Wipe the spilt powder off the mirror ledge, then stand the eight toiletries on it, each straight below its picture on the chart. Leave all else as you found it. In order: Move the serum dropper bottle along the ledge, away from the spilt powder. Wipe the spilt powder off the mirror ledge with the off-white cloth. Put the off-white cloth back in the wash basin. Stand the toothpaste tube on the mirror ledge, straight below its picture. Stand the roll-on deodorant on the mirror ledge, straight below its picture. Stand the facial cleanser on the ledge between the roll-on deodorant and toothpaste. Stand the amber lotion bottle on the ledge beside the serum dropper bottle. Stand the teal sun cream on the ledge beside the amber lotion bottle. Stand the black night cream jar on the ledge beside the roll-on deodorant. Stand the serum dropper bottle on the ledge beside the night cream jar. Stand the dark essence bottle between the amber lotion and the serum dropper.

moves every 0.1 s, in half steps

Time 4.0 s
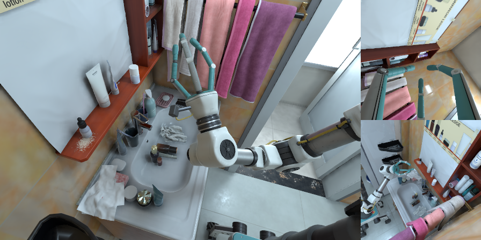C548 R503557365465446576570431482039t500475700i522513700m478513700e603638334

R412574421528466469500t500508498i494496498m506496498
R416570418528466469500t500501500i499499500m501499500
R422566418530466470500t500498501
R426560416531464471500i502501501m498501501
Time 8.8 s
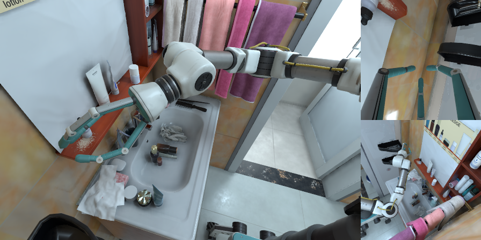C548 R452577300420528447547476415035t500476700i521512700m479512700e577579392

R485504534554498495500e475434507
R486504532554496495500e473438500
R486504529553496492500e472438497
R487506528553494492500
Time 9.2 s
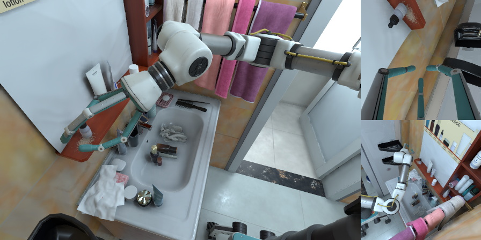C548 R450580306422544456548499412035t500476700i521512700m479512700e573569393

R485504527552494491500
R485504527552492491500
R485504527553490489500
R487504525551490488500
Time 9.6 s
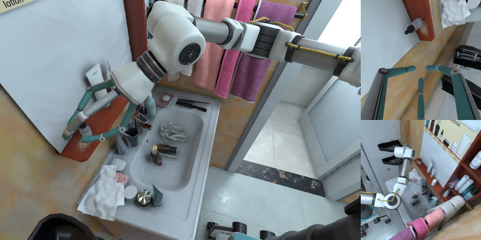C548 R448581311425557466551517416035t500476700i521512700m479512700e568560390

R487506525551490488500
R487506525549488487500
R485506527549488487500
R484506528551486485500
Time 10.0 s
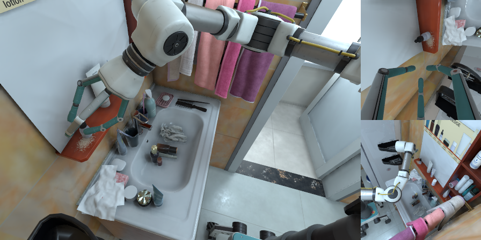C548 R446584316431569479558535427035t500476700i521512700m479512700e562552386

R484506528549486484500
R484508528549486484500
R483508530547486483500
R482510531547484483500
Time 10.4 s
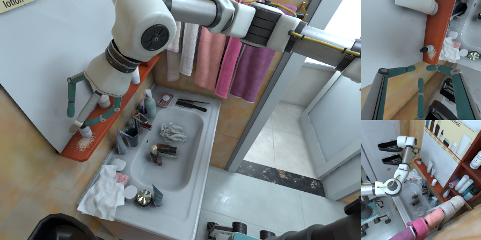C548 R443586323440580495568548444035t500476700i521512700m479512700e556546380

R481510533547484480500
R481512536544484480500
R481512536539486481500
R485512534532488484500
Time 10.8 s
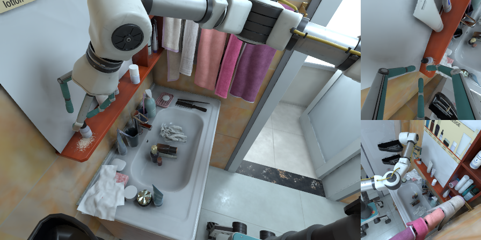C548 R441589330449585510578551463035t500476700i521512700m479512700e551540372

R487508528524490488500
R491504518516494492500
hold
hold
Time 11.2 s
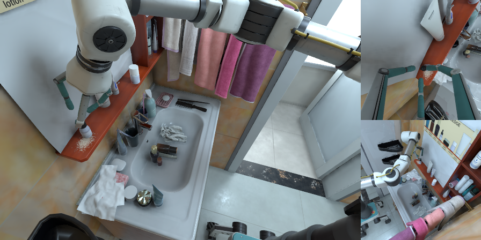C548 R439590334453587516582550471035t500476700i521512700m479512700e549538368

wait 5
R501498498
hold
hold
hold
R497520498
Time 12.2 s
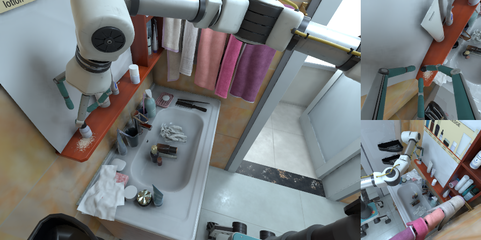C548 R439591335453587517582550472035t500476700i521512700m479512700e549538368

R491542498
R487562498
R486566499
R487560501
